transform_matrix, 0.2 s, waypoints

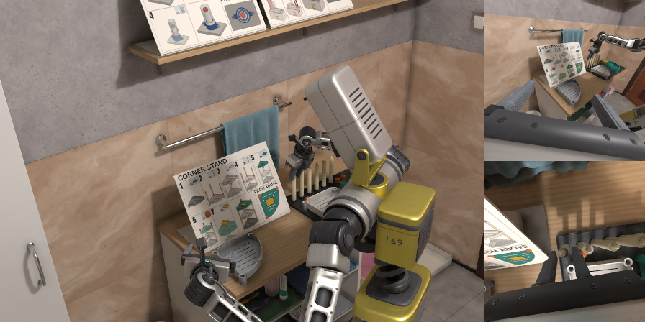R 482 -401 132, 31 -10 -94, -30 -95 0, 28. L 356 320 294, 48 -84 -24, -88 -45 -17, 110. Base. Camera -363 1192 1171, 50 -73 -47, -84 -54 -6
right matrix: 0.900 -0.303 0.313 0.482 -0.285 -0.953 -0.103 -0.401 0.329 0.003 -0.944 0.132; gripper: 0.028
left matrix: -0.037 -0.876 0.480 0.356 -0.298 -0.449 -0.842 0.320 0.954 -0.174 -0.244 0.294; gripper: 0.110
base: 0.000 0.000 0.000

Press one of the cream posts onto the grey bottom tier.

right matrix: 0.900 -0.303 0.314 0.489 -0.285 -0.953 -0.103 -0.404 0.330 0.004 -0.944 0.105
left matrix: -0.037 -0.876 0.480 0.356 -0.297 -0.449 -0.843 0.320 0.954 -0.174 -0.244 0.293
